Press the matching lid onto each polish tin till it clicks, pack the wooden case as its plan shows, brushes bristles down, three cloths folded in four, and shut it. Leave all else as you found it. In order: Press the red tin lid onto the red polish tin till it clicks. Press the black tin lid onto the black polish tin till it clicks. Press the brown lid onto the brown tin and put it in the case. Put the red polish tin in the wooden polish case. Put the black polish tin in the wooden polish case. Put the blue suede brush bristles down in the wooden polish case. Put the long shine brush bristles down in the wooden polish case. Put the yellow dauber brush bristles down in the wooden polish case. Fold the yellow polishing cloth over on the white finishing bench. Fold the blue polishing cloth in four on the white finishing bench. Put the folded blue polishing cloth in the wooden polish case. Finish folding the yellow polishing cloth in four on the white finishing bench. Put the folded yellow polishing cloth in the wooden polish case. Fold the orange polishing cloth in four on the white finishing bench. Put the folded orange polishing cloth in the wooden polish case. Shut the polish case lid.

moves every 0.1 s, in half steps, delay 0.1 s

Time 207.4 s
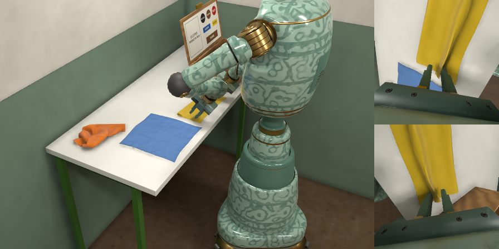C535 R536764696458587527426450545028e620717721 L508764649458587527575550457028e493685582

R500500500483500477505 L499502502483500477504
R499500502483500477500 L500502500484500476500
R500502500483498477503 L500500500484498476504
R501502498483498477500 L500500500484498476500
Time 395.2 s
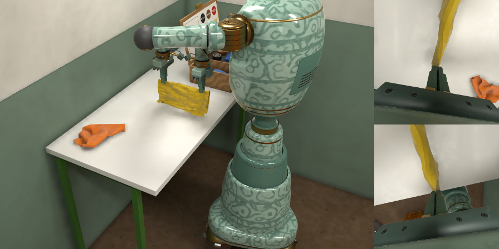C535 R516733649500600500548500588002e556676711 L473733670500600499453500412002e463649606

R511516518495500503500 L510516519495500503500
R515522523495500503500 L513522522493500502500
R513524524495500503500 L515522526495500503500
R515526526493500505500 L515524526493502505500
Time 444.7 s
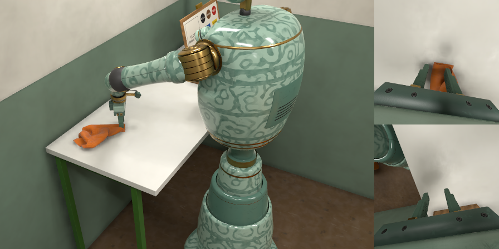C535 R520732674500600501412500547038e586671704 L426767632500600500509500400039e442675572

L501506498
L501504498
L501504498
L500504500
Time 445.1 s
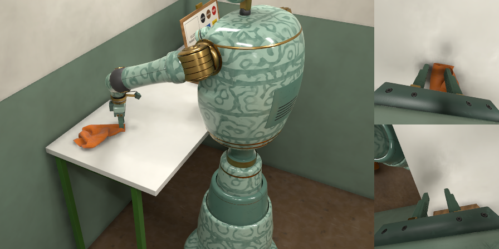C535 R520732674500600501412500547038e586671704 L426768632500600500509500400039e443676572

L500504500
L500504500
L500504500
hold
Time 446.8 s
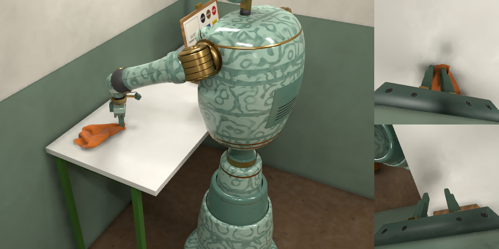C535 R520732674500600501412500547038e586672704 L426769632500600500508500400012e443676573

L500504500500500500494
L500504500501500498494
hold
hold
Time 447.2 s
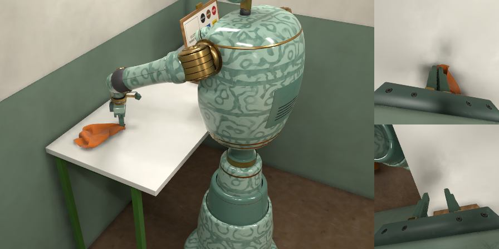C535 R520732674500600501412500547038e586671704 L426769633500600500508500400003e444677573

hold
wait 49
R495500496497502500503 L503498497
R488502490493504502505 L504490498
R476504482486508507500 L507472498
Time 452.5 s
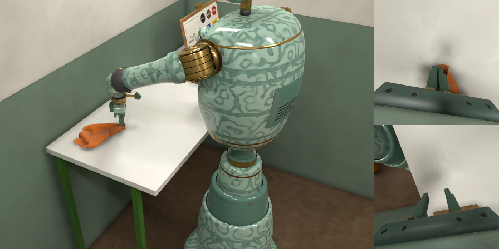C535 R519732674500600498413500549043e585672703 L426768632501600500508500400003e443676572

R467504474481510510504 L513454498
R460506466475514510500 L515442495
R453506463474516512503 L517438496499500502500
R452508464474516512500 L522436493
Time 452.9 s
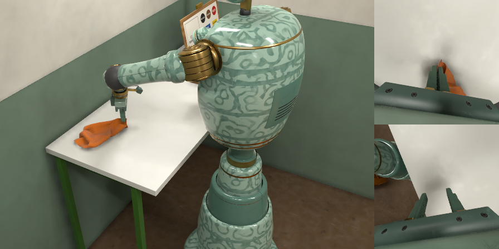C535 R509733666490598481418503557050e583676702 L429756632499600500508500400003e438669568

R456506468476514513500 L529438491
R467504474480510512500 L534440487
R477502483487506510503 L539444486e484460479
R482500487492504509500 L541446483e486458480
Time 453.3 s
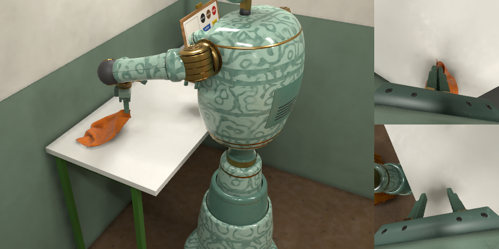C535 R503734662483594470422506562053e582680699 L436745629499600500508500400003e434661563

R483502489492504509500 L542448481
R482502487492504509500 L542450481
R481500489492504509500 L544450480
R482500487494504508500 L547450479
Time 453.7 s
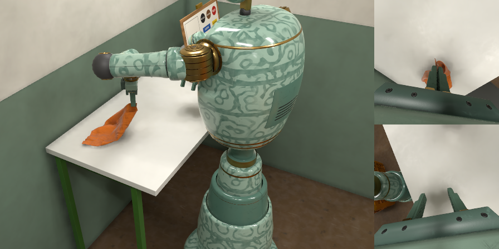C535 R499735659475590465423504564053e582683698 L445733625499600500508500400003e432654559

R483502489492504506504 L545450481
R483502489491504508500 L545450481
R483502489492504509500 L544450480
R482500487492504509500 L544450480
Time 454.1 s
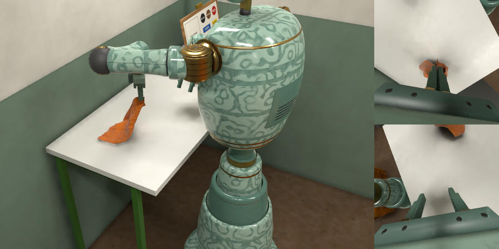C535 R495735657470587461424504565057e582685696 L453724621499600500508500400003e431647556

R481500489492504509500 L545452481
R482500490492504506500 L541456483
R487500491493502505503 L534462485
R491500492496502505500 L525472490
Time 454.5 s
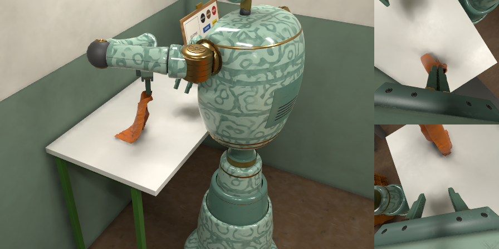C535 R492735655465583456426504567060e582687695 L462715618499600500508500400003e431641555

R495500496497502503500 L516482493
R498500499
R500500500499500502500
hold
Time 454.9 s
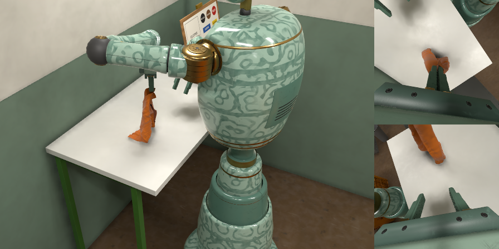C535 R491736654464582455426504567060e582688694 L464713617500600499508499400003e431639555

hold
L501498498
hold
hold
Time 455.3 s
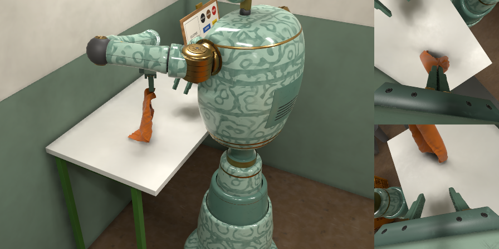C535 R491736654464582455426504567060e582688694 L464712617500600499508499400003e431639555

hold
hold
hold
hold
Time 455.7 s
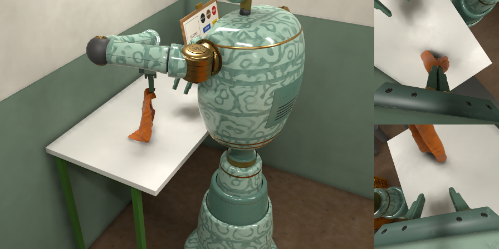C535 R491736654464582455426504567060e582688694 L464712617500600499508499400003e431639555

hold
hold
hold
hold
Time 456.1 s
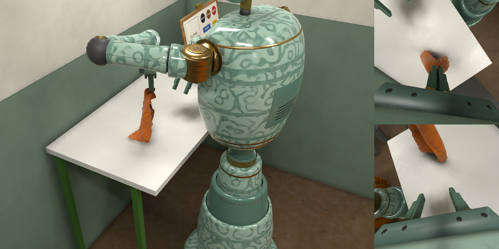C535 R491736654464582456426504567060e582688694 L464712617500600499508499400003e431639555

hold
hold
hold
hold
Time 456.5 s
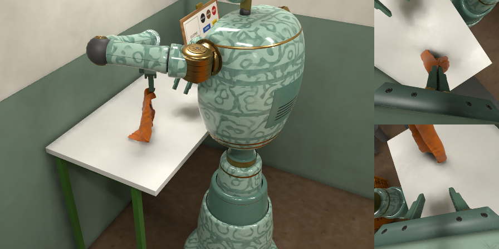C535 R491736654464582456426504567060e582688694 L464712617500600499508499400003e431639555

hold
hold
hold
R495502496
R488508492500502503500
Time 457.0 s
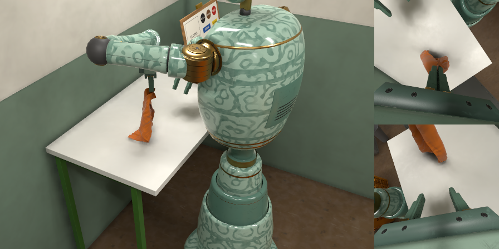C535 R491736654464582455426504567060e582688694 L464712617500600499508499400003e431639555

R475518486498506506500
R466524481495510509497
R457530476494510510500
R448534474495512512497
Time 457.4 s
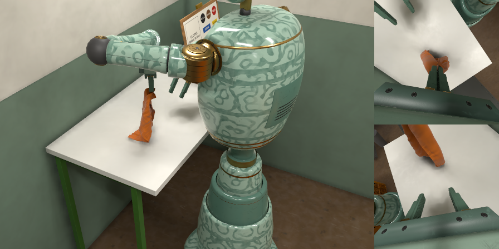C535 R484741651457578455430502571057e579693690 L464712617500600499508499400003e431639555

R447538473495512512500
R448536474494514513500
R453534475495512512500
R460528479495510509500
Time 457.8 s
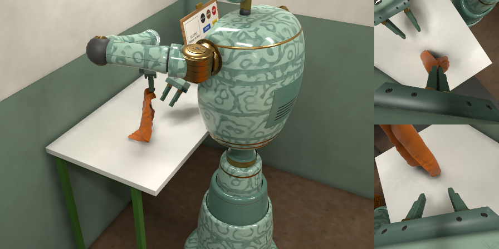C535 R473748645447573456436500577056e573700682 L464712617500600499508499400003e431639555

R470520485496508507500
R482512490498506506500
R493504496
R498500499
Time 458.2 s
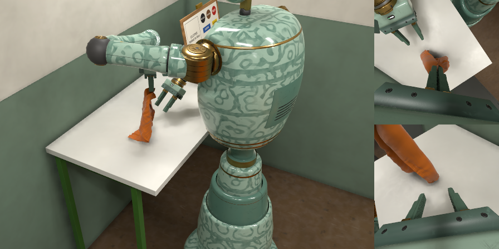C535 R469751643443570457439499579056e571703678 L464712617500600499508499400003e431639555

hold
hold
L500500497502502501500
R501498498 L498498496502506501500
R504498495500502500500 L498498493500514500500
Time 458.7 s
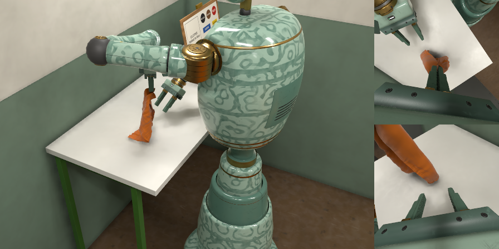C535 R469751643442570457439499579056e571703678 L463712616499600500505500400003e431639554

R502496494 L495496490500522500500
R504496493500502500500 L493496486500528500500
R502494491500502500500 L492496485500530500500
R505494491500504500500 L492496485500532500500
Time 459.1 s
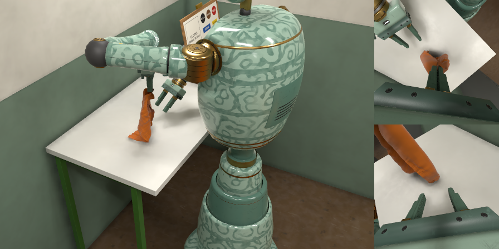C535 R469750641442570458441499580056e572703678 L462712614499600500485500401003e430640551

R504494493 L492496485500532500500
R504496493500504500500 L490496484500532500500
R502494491 L490496484500532500500
R503494490500502500500 L490496484500532500500
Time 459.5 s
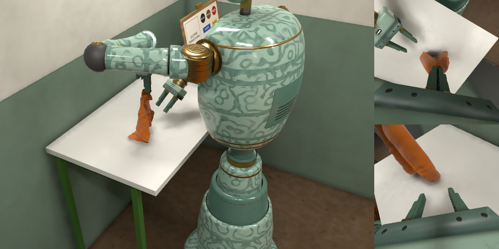C535 R470749640441569459443499582056e573704678 L460711610500600500463500407003e430642546

R504494493500502500500 L492496485500532500500
R504496493498504499500 L492496485500532500500
R504496493 L492494485500532500500
R505494491500502500500 L490494484500532500500
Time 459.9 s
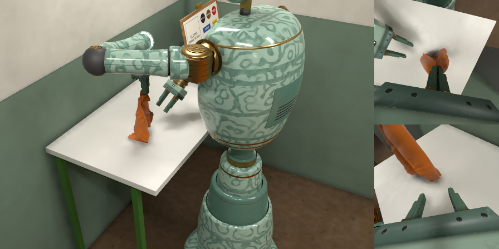C535 R470749638440570460444500583056e574705677 L458710608500600500444500417003e429643542

R505494491500502500500 L490496484500532500500
R505494491500504500500 L492496485500534500500
R504496493500504500500 L492496485500532500500
R502494491 L493496484500532500500
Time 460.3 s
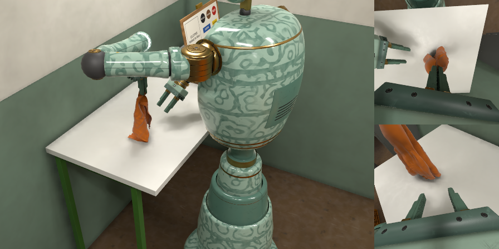C535 R471748637439570461446500584056e575705677 L456710605500600501426501432003e430644538

R502494491500502500500 L493496484499532502500
R505496491500504500500 L492496485499532502500
R505496491 L490496484500532500500
R504494493500502500500 L490496484500532500500
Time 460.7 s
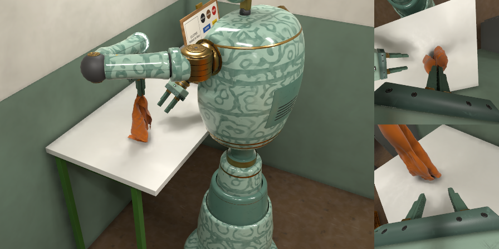C535 R472747635439570463448500585056e576706676 L454709601500600500411500454003e430645533

R502494491500504500500 L492496485500532500500
R504496493 L492496488500528500500
R504496493 L493496489500524500500
R503496497500502500500 L495496490500518500500
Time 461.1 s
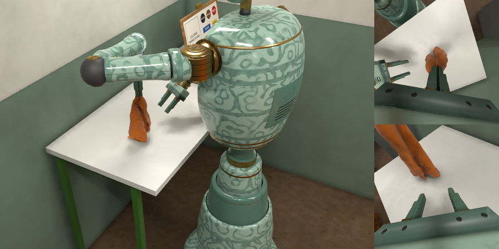C535 R472746633438570464449500586056e576707675 L452708598500600500404501472003e430645530

R503498497 L498498493500512500500
hold
hold
hold
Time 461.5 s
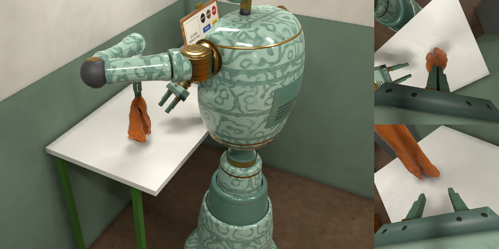C535 R473746633438570464450500587056e576707675 L452708598501600500403501476003e431645529

hold
hold
hold
hold
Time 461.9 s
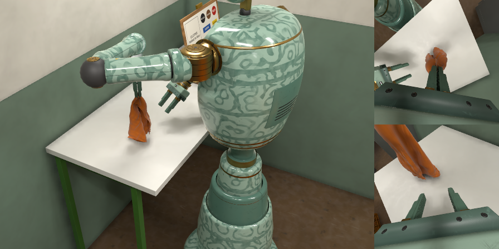C535 R473746633438570464450500587056e576707675 L452708598501600500403501476003e431645529

hold
hold
hold
hold
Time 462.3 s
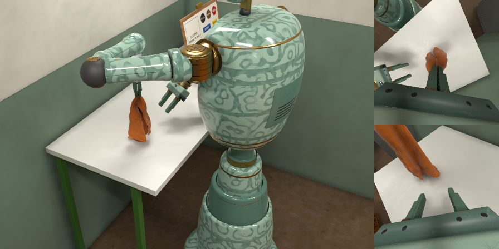C535 R473746633438570464450500587056e576707675 L452708598501600500403501476003e431645529

hold
hold
hold
hold
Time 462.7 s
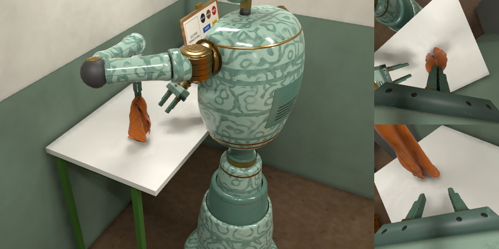C535 R473746633438570464450500587056e576707675 L452708598501600500403501476003e431645529

R497500495499496502497
R493502489497492503493
R489504482497484503500
R484506473496476505493
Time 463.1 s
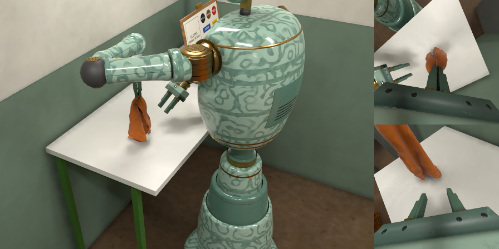C535 R471746631439568460445500583049e574706675 L452708598500600500403501476003e431645529

R479510466492470506500
R477512462491466508494
R477510462492464509500
R477508462494464508495
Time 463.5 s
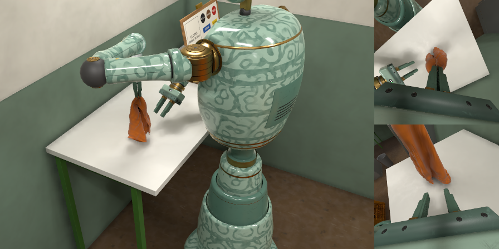C535 R466749623449562440425501566031e565704674 L452708598500600500403500476003e431645529

R479508463494468508500
R482506469494472508500
R490506478495480506500
R493502486497488503500
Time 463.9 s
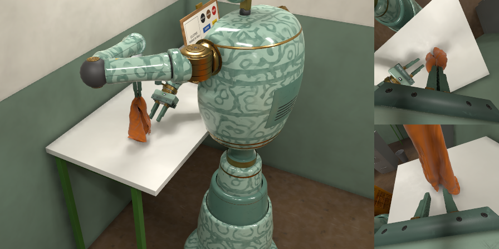C535 R463750617457557430415500552031e557704668 L452708598500600500403501476003e431645529

hold
R500498497500498500500
hold
hold
hold
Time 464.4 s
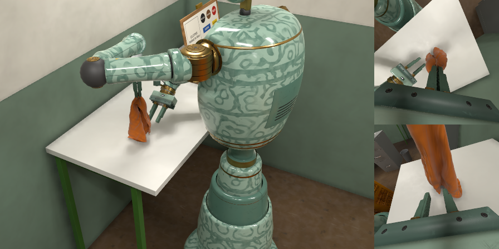C535 R462750617459557429413500550031e555704667 L452708598501600500403501476003e431645529

R500502497
R497506495
R493512486
R488516480
R487520473
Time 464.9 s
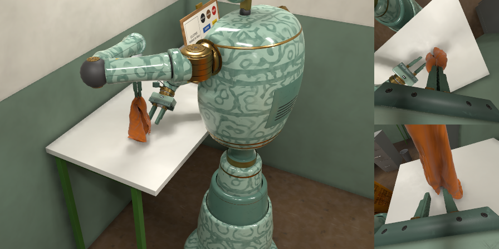C535 R461753613459557429413500550031e553704664 L452708598501600500403501476003e431645529

R485522471
R487520473
R488516477
R492512485
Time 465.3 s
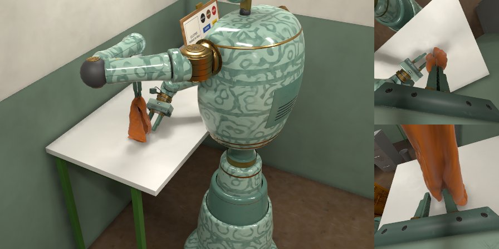C535 R458757609459557429413500550031e549705658 L452708598501600500403501476003e431645529

R495508490
hold
R500500497
hold
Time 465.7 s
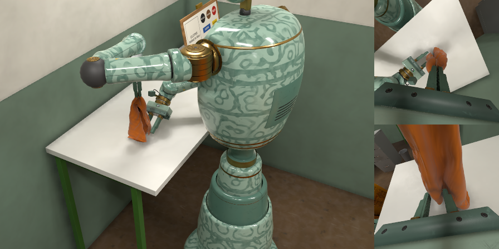C535 R457758607459557429413500550031e548705656 L452708598501600500403501476003e431645529

hold
hold
R500500500500502500490
R500500500500502500490
R502500501500500500503
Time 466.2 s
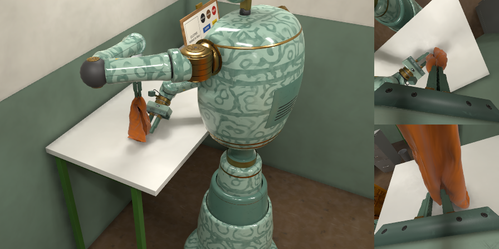C535 R457758607459557429414500551024e549705656 L452708598501600500403501476003e431645529

hold
hold
hold
R501498498500500500490
R501498498500500500490
